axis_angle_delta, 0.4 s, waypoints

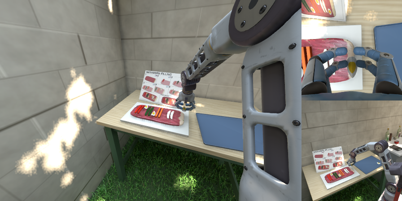R 920 -72 98, 33 -14 -93, -37 -93 1, 12, tips 18 -17 129, 18 12 128, -18 18 130, -18 -18 130. Base. Camera 333 186 460, 89 -4 -46, -4 -100 0

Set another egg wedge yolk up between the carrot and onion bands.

position: 5.6 8.3 -0.5; rotation: -0.14 -0.99 0.08 0.6; gripper: 1.2; thumb: 0.0 0.0 0.0; index: 0.0 0.0 0.0; middle: 0.0 -0.5 -0.2; ring: 0.0 0.5 -0.2
base: 0.0 0.0 0.0
